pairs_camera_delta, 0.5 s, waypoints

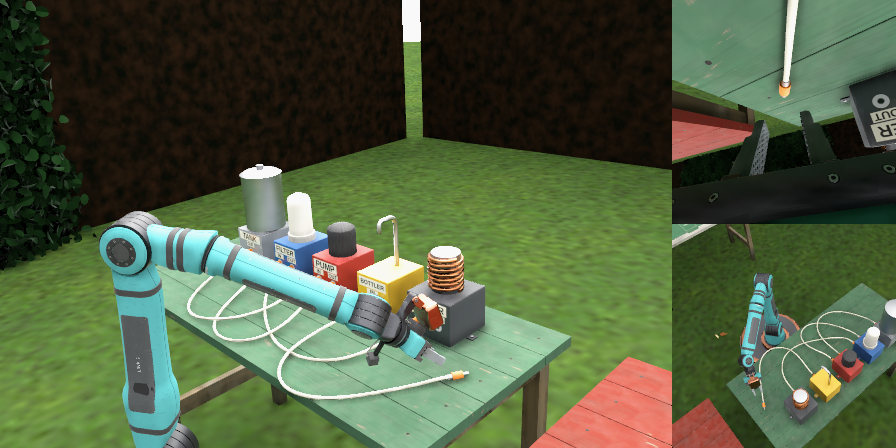R 231 309 1446, 72 49 50, -42 -28 87, 36. Camera 882, -7 -94 -33

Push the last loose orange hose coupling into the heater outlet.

position x=+58 y=+55 z=+52 rotation rx=+0.8 ry=+11.5 rz=+4.0
